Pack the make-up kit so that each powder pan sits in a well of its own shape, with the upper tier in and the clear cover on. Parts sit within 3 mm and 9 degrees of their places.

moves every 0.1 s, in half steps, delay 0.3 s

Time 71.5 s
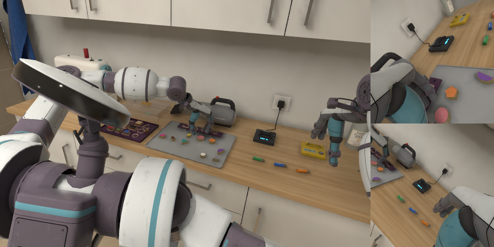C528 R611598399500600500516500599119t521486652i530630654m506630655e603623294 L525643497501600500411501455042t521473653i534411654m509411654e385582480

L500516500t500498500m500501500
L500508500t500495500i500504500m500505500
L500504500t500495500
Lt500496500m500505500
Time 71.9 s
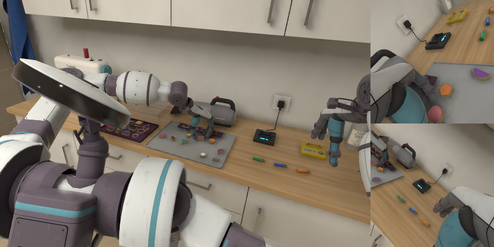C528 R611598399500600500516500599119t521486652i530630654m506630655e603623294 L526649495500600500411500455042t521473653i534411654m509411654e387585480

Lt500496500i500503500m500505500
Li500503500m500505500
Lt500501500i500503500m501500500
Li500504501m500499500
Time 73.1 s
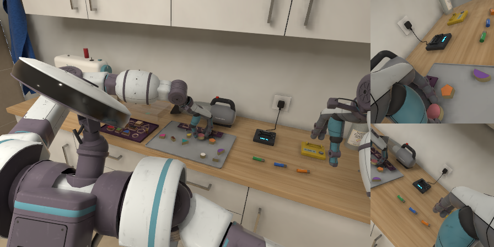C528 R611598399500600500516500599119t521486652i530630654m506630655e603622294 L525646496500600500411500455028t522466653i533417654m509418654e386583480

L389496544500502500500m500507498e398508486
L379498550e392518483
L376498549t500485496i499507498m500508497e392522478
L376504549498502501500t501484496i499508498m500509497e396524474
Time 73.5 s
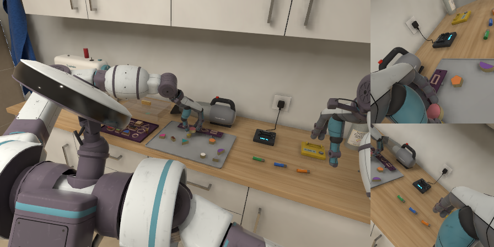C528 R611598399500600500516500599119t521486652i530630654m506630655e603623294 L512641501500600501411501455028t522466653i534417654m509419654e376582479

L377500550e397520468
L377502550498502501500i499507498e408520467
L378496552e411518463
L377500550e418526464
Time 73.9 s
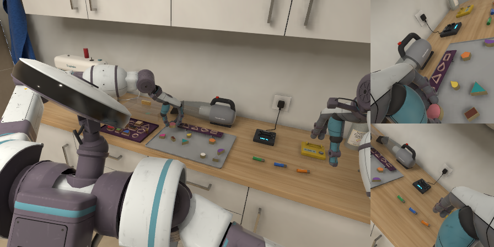C528 R611598399500600500516500599119t521486652i530630654m506630655e603623294 L487641511501600501410501456027t522466653i534417654m509419654e353586474

L379500550498502501500e421526462
L379502550e427524460
L377498550e435520461
L379498550e443520463
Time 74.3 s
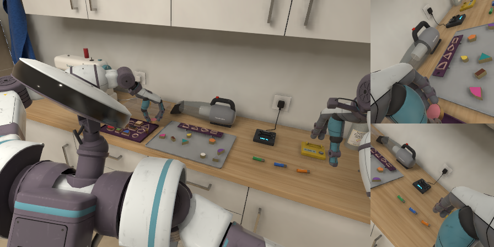C528 R611598399500600500516500599119t521486652i530630654m506630655e603622294 L462641522501600501410501457027t522466653i534418654m509419654e335590467

L384500547501502502500e447516463
L399500541e461512471
L418504534e472510479
L446510523498500501500
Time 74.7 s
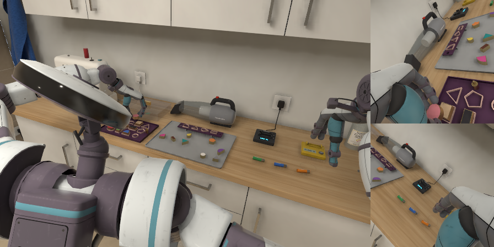C528 R611598399500600500516500599119t521486652i530630654m506630655e603623294 L437640532501600500409501458027t522466653i534418654m509419654e321595459

L469516515
L487522505
L497522502
L502516499
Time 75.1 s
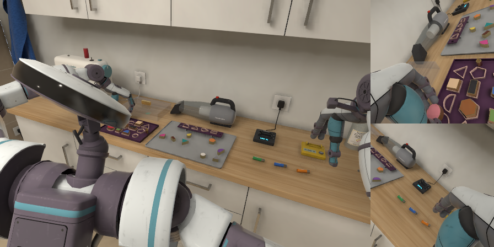C528 R611598399500600500516500599119t521486652i530630654m506630655e603623294 L422642538501600500409501459027t522466653i534418654m509419654e314598454

hold
L500502500
hold
hold
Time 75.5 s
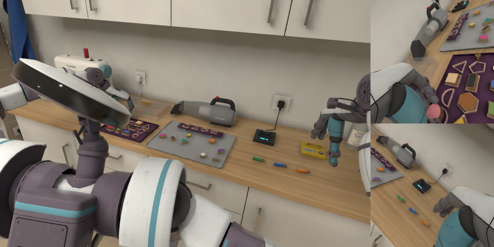C528 R611598399500600500516500599119t521486652i530630654m506630655e603623294 L421645538501600500409500459027t522466653i534418654m509419654e313600454

hold
L500500500501500502500
L500500500502500503500
L500502500502500503500
L500504500
L500512500501500502500
L500518500
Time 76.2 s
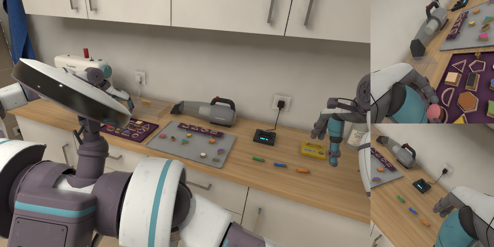C528 R611598399500600500516500599119t521486652i530630654m506630655e603623294 L421646538499600501409500459027t522466653i534418654m509419654e313600454

L500516500
L500510500t500488497i499505499m500506498
Lt500496499i500502499m500502499
L499504498t500501500i500499500m500499500
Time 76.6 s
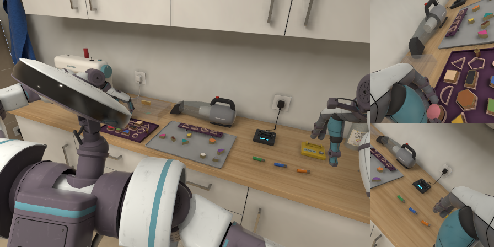C528 R611598399500600500516500599119t521486652i530630654m506630655e603623294 L421648538498600501409499459027t522466653i534418654m509419654e313600454

hold
L500500500t500501500i500499500m500499500
L500494500i500499500m500499500
L502486499t500502500i500497500m500497500
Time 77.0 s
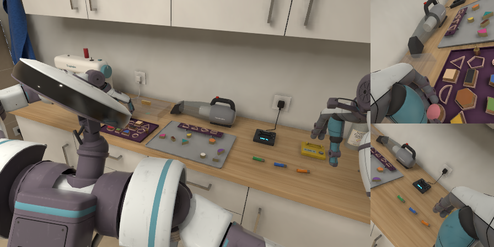C528 R611598399500600500516500599119t521486652i530630654m506630655e603623294 L421649538498600501409499459030t522467653i534417654m509418654e313601454

L505470497t500504500i500496500m500495500e502480499
L512460493500502500500t500501500i500499500m500498500
L531464482500506500500i500501500
L556480469499508498500
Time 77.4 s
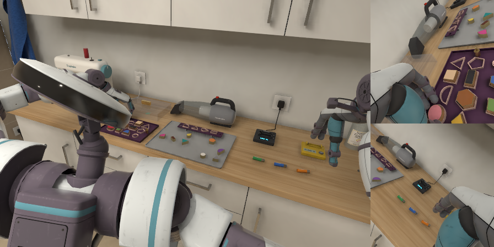C528 R611598399500600500516500599119t521486652i530630654m506630655e603623294 L421648538498600501409499459033t521469653i534414654m509416654e313601454

L582492454499512498500e528488521
L600498442500514500500
L611498436500516500500
L614500434499518498500e553494537
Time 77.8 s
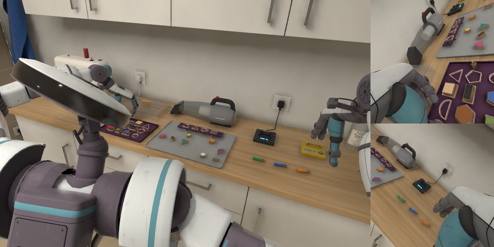C528 R611598399500600500516500599119t521486652i530630654m506630655e603623294 L427642535499600501408499462035t522470653i534414654m509414654e316597455

L612500435499518498500e557488537
L614502434499518498500e562486537
L614500434499516498500e570490539
L614500434499516498500e574492539
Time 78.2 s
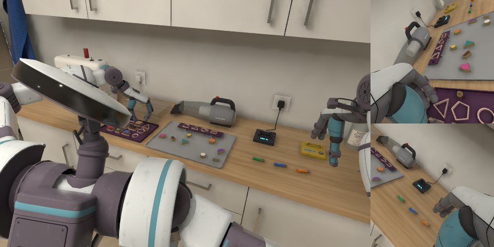C528 R611598399500600500516500599119t521486652i530630654m506630655e603623294 L451641521499600501404499473035t522469653i534415654m509414654e325595462

L612502435499516498500e578492537
L612500435499518498500e584490535
L612500435499518498500e590494534
L606502436499516498500e588498531
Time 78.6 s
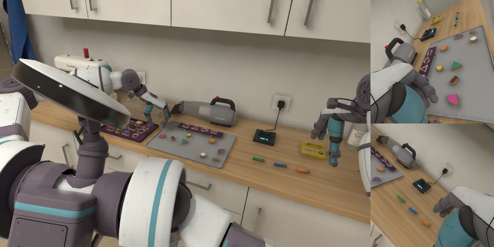C528 R611598399500600500516500599119t521486652i530630654m506630655e603623294 L474641507499600501401500485035t522469653i534415654m509414654e338593470

Re499498498 L593498446499514498500e577494523
L574502456499510498500e564496517
L551500472499506498500
L527508483499504498500
